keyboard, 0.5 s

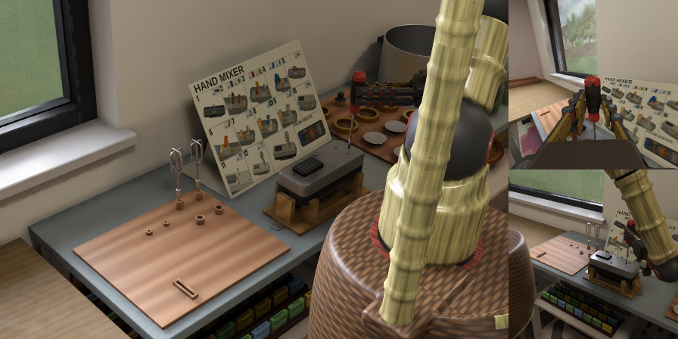R 287 742 1476, -100 6 -2, -2 1 100, 31. Base. Camera 1038, 2 55 84, 100 -5 0

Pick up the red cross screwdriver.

> f3 x12
